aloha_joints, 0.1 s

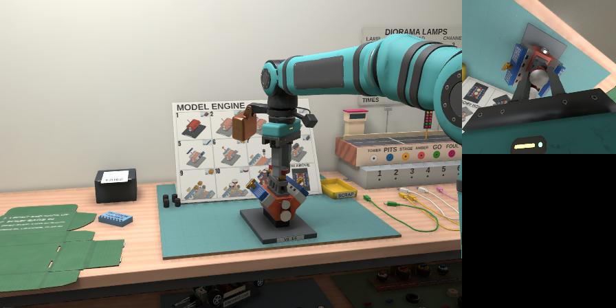R joints -31 5 92 0 84 -33, 617 329 166, 0 -1 -100, -90 44 0, 34. Camera -433 289 473, 96 15 -24, 15 -99 -1
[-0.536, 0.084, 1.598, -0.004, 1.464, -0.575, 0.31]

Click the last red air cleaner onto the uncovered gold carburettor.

[-0.536, 0.084, 1.596, -0.004, 1.466, -0.574, 0.41]
